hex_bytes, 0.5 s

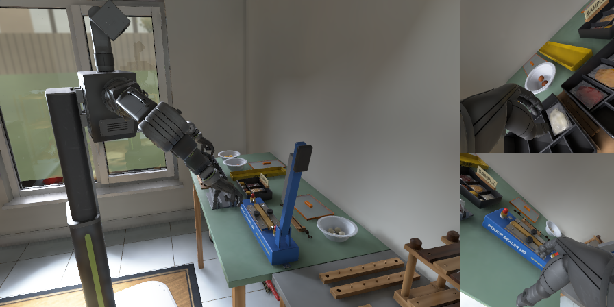R -24 510 943, 0 100 0, 98 0 17, 74, tips 13 -4 105, 20 83 106, 6 83 105, -9 34 55, -18 33 50. L -146 561 1646, 0 100 0, -97 0 -25, 22, tips 12 -22 105, 20 -57 106, 5 -57 105, -8 -34 55, -18 -33 50. Base. Camera 652, -1 32 95, 100 2 0

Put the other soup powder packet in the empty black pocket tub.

80080080080080080013980080080080080080080080080080080080080080080085176E9AF8577FB801BAC800800800800800800800800800800800800800800800800800800
